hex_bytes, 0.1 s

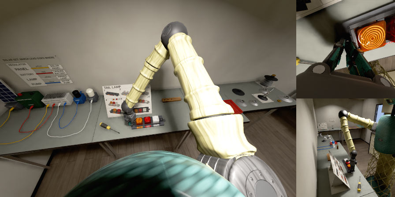R -141 760 435, 0 100 1, 88 0 -47, 16. Base. Head -22 46. Camera 806, 0 72 69, 100 0 0

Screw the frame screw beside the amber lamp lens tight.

8018288008067FF5EFDC6800800800800800
